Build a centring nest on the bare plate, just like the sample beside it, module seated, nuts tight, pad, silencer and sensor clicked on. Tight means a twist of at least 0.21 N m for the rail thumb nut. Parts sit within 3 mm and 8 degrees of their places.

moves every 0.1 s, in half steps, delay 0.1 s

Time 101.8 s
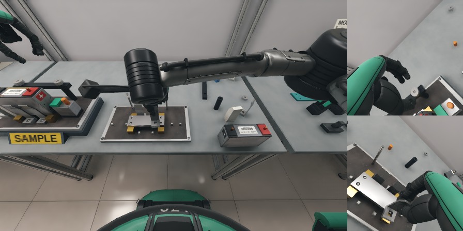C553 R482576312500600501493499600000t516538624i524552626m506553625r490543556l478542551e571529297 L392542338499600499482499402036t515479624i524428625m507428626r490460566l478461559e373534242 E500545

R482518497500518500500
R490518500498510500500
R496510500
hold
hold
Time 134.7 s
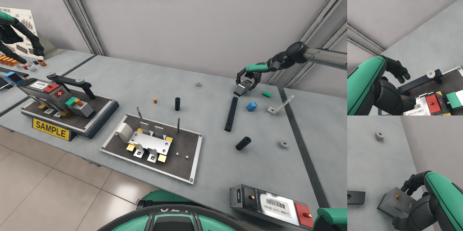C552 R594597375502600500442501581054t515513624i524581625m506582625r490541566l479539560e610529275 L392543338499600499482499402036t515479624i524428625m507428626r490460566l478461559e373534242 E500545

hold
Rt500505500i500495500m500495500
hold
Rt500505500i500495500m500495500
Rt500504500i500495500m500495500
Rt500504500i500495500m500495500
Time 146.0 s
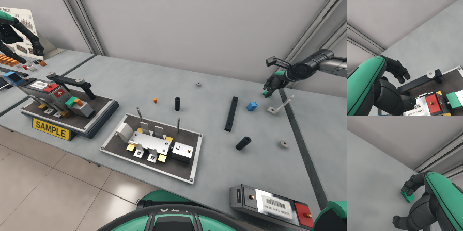C553 R618596361501600499549500587050t515514625i523580625m506580626r490540566l479539559e621526258 L392542338499600499482499402036t515479624i524428625m507428626r490460566l478461559e373534242 E500545

R545506530500540498500e471498553
R533506522500530498500
R519502515500518498500
R506502506500508498500
R500498502
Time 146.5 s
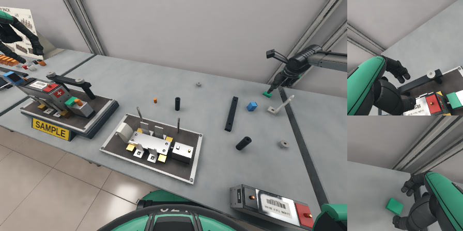C553 R629598369500600499574500567050t515514625i523580625m506580626r490540566l479539559e614527269 L392542338499600499482499402036t515479624i524428625m507428626r490460566l478461559e373534242 E500545

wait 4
R500500500
hold
R500500500
hold
hold
R500518498i500499500m500499500
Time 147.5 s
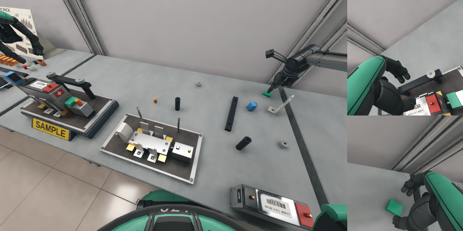C553 R629598369501600499575500566050t515514625i523580625m506580626r490540566l479539559e614527270 L392542338499600499482499402036t515479624i524428625m507428626r490460566l478461559e373534242 E500545

R502536498t500507499i500497500m500496499
R502542498t500502500i500498500m500497500
R502536498t500505500i500498500m500497500
R500522498t500513498i500493499m500493499r500501498l500500498
Rt500502500i500499500m500499500r500500501l500500501
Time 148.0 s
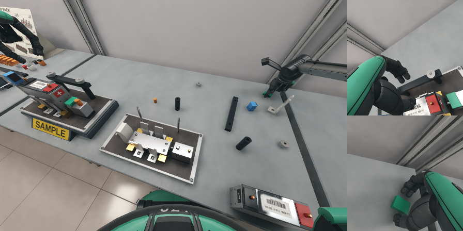C553 R629606369501600499575500566042t516519624i523577625m506576625r490540566l479539559e613530271 L392542338499600499482499402036t515479624i524428625m507428626r490460566l478461559e373534242 E500545

Rt499496500i500499500r500500501
hold
Rt500501500i501498500m500498500
R500502500t500504500i501496500m500496500
R500500502m500496500
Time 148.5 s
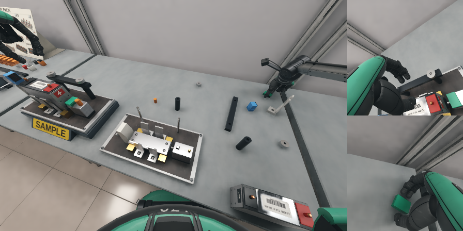C552 R629606369501600500575499566039t515520624i524575625m506573625r490540566l478539560e613530271 L392542338499600499482499402036t515479624i524428625m507428626r490460566l478461559e373534242 E500545

Rt500504500i500496500m500496500
Rt500503500i500496500m500496500
Rt500503500i500496500m500496500
Rt500504500i500496500m500496500
Ri500496500m500496500
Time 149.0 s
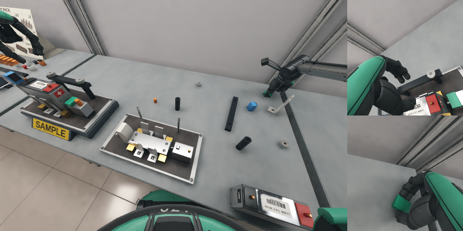C553 R629606369501600499575500566027t515526624i524569625m506567625r490540566l478539560e613530271 L392542338499600499482499402036t515479624i524428625m507428626r490460566l478461559e373534242 E500545

Rt500504500i500496500m500495500
Rt500499500i500496500m500501500
Ri500495500
Rt500508498i499498499m500496498r500500499l501500499
Rt502518495i498495498m500491497r500500497l501500497
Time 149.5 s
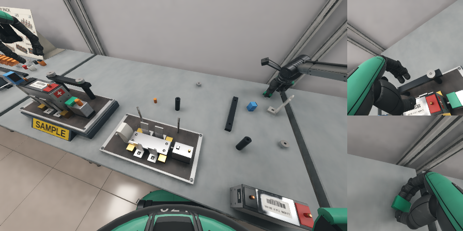C553 R629606369501600499575500566025t515525625i524564626m506566625r490540566l478539560e613530271 L392542338499600499482499402036t515479624i524428625m507428626r490460566l478461559e373534242 E500545

Rt503524492i498492497m499489496
Rt502522493r500500497l501500497
Ri499491497r500500497l500500498
R502498500t502520494r500500497l500500498
R502482500r500500497l500500498
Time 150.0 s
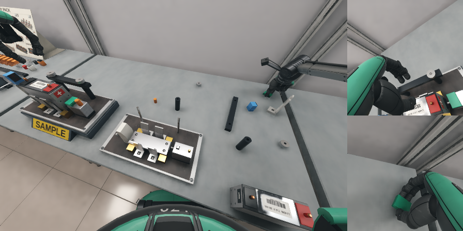C553 R629606369501600499575500566021t515529624i523565625m506564625r490540562l479539556e613530271 L392542338499600499482499402036t515479624i524428625m507428626r490460566l478461559e373534242 E500545

R500462500
R498442498t501520494r500501497l500501498e506476492
R498432498e505472488
R500430500e504474490
R500436500r499501498l500501498
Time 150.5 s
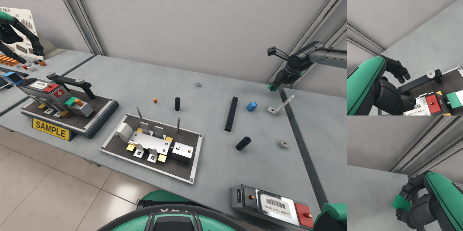C552 R629593369501600500575499566021t515529624i523565625m506564625r490541558l479540553e614526269 L392543338499600499482499402036t515479624i524428625m507428626r490460566l478461559e373534242 E500545

R500448500
R500460500
R500478500r500502499l500501499
hold
hold
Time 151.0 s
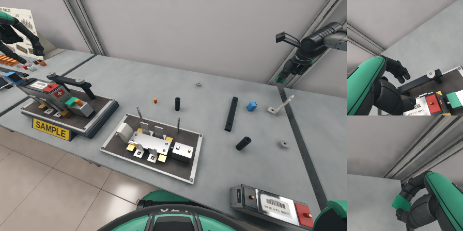C552 R629583369501600499575500566021t515529624i523565625m506564625r490543556l478542551e615522268 L392543338499600499482499402036t515479624i524428625m507428626r490460566l478461559e373534242 E500545

hold
B500501499
B499506498
B498512495
R496496498500500498500 B497519492
B496525490
B496531488
